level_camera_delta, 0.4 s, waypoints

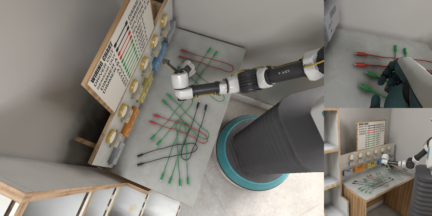R 36 1157 559, -26 94 25, 69 0 72, 10, tips 18 29 107, 18 65 108, 6 44 74, -10 40 66, -21 39 60. Base. Camera 1985, -6 96 29, 100 6 0

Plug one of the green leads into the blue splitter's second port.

R497541523500503501500t500500500i500500500m500500500r500500500l500500500 B500500500
